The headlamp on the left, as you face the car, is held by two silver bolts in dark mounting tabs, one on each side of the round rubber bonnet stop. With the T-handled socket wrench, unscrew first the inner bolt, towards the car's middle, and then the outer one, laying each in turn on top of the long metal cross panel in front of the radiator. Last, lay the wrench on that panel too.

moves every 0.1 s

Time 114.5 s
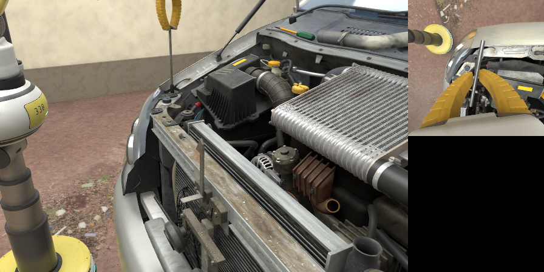C525 R468547587500600500567500574011e365457554

R500499500500442500500
R500499500500441500500
R500500500500445500500
R500500500500465500500
hold
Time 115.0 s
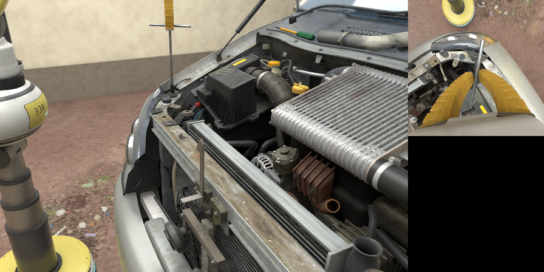C525 R468547587500600500490500600011e365457554

R500500500500498500500
hold
R500500500500502500540
R500500500500512500540
R500498500500522500540
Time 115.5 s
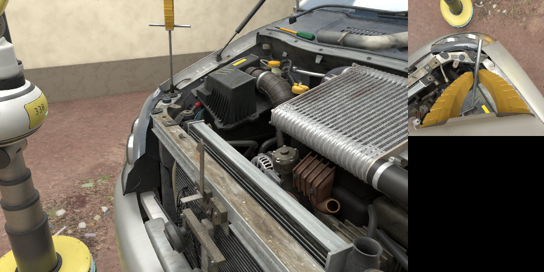C525 R468547587500600500501500600012e365457554

R499489500500524500540
R499480500500525500540
R500484500500536500521
R500494500500548500500
R501500500500555500500
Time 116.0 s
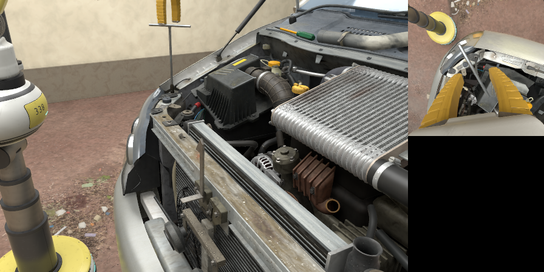C525 R468542587500600500562500578064e364456554

R500500500500558500500
R500500500500557500500
R500500500500558500500
R500500500500557500500
R500500500500558500500
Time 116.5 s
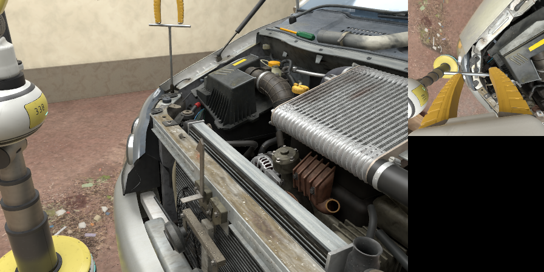C525 R468542587500600500599500487064e364456553

R500500500500557500500
R500500500500557500500
R500500500500557500500
R500500500500557500500
R500500500500558500500
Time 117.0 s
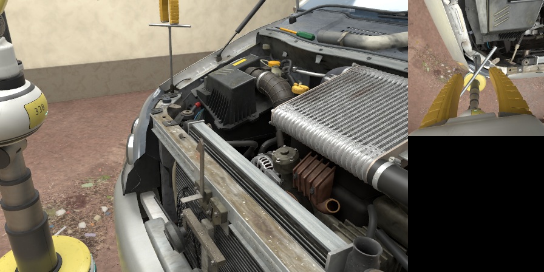C525 R468542587500600500540500409064e364456554

R500500500500558500500
R500500500500558500500
R500500500500558500500
R500500500500556500500
R500500500500558499500
